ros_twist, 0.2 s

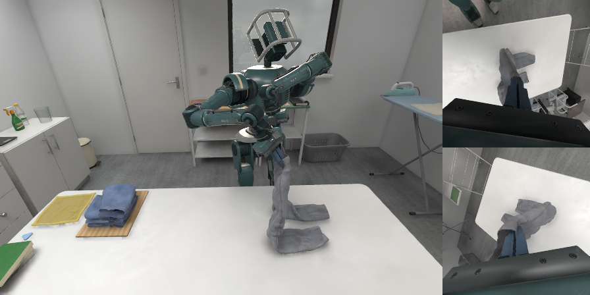R 538 -270 374, 28 44 -85, 27 -89 -37, 2. L 368 -153 378, 22 21 -95, 71 64 30, 2. Base. Camera 1082 -734 803, -82 34 -46, 40 91 -4

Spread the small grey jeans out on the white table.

right_twist: {linear: {x: -0.030, y: -0.061, z: -0.088}, angular: {x: -0.09, y: 0.03, z: 0.01}}
right_gripper: {position: 0.001}
left_twist: {linear: {x: -0.028, y: -0.061, z: -0.092}, angular: {x: -0.06, y: 0.09, z: 0.02}}
left_gripper: {position: 0.000}
cmd_vel: {linear: {x: 0.000, y: 0.000}, angular: {z: 0.00}}
